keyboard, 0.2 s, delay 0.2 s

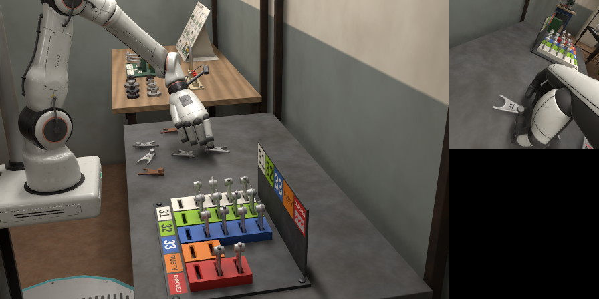R -70 638 1579, 25 97 7, 29 0 -96, 29, tips 23 31 156, 24 102 157, 9 62 105, -14 57 94, -31 56 84. Base. Camera 665, -1 38 92, 100 2 0

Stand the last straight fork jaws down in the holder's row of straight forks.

> d4 f12 w1 x10 thumb 1 3 0 index 1 -4 0
